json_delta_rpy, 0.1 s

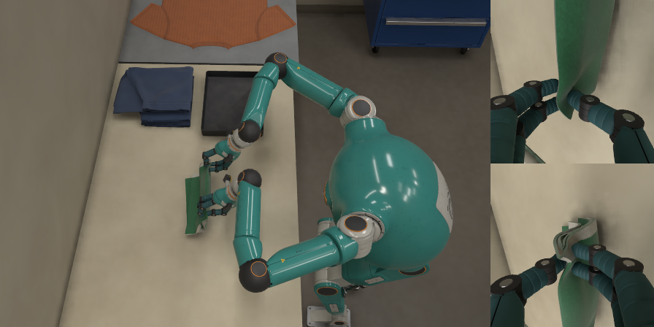R 582 -49 103, 58 7 -81, -81 -11 -58, 3, tips 0 -14 144, 12 7 146, -12 6 145. L 556 140 103, 58 8 -81, -80 -10 -59, 5, tips 0 3 142, 12 -21 146, -12 -18 147. Base. Camera 306 1023 1651, 8 -58 -81, -99 -14 0

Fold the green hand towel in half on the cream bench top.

{"right": {"position": {"x": -2.2, "y": -0.2, "z": -1.5}, "rotation": {"roll": -0.1, "pitch": -0.3, "yaw": 0.0}, "grip": 0.00}, "left": {"position": {"x": -2.1, "y": -0.3, "z": -1.5}, "rotation": {"roll": -0.1, "pitch": -0.3, "yaw": 0.0}, "grip": 0.00}}
